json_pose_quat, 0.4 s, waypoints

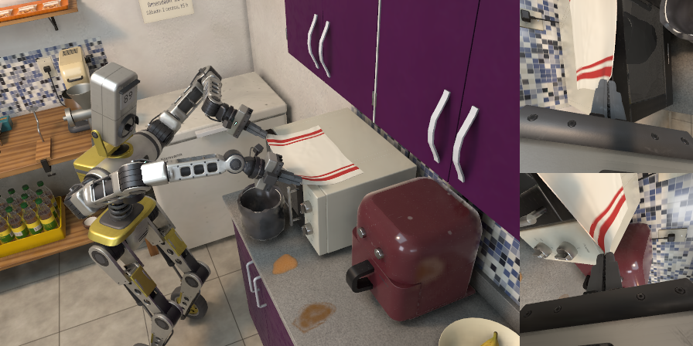R 704 43 307, 76 43 -48, 41 24 88, 2. L 487 263 307, 81 20 -55, -53 -13 -84, 1. Camera 1153 -992 1163, -39 71 -59, 90 42 -10
{"right": {"position": [0.704, 0.043, 0.307], "rotation": [0.258, 0.431, 0.744, 0.440], "gripper": 0.002}, "left": {"position": [0.487, 0.263, 0.307], "rotation": [0.375, -0.691, 0.544, -0.293], "gripper": 0.001}}

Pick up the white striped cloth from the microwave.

{"right": {"position": [0.725, -0.069, 0.394], "rotation": [0.308, 0.462, 0.693, 0.460], "gripper": 0.000}, "left": {"position": [0.534, 0.161, 0.394], "rotation": [0.372, -0.655, 0.573, -0.324], "gripper": 0.000}}
